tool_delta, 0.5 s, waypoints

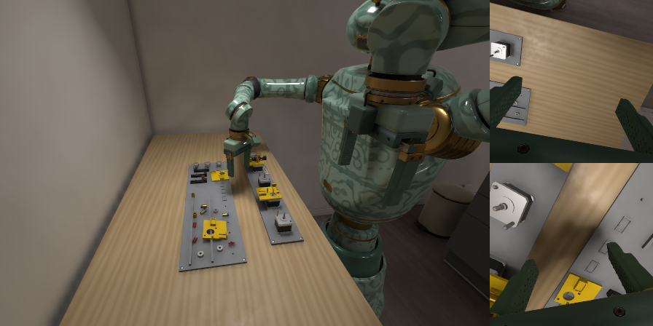R -15 408 731, 0 100 0, -61 0 -79, 81. L 199 188 319, 0 100 0, 17 0 -99, 110. Base. Camera 495, 1 47 88, 100 -1 0

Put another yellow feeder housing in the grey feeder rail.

R390488515500500576500 L500500500499500500500 B500500500
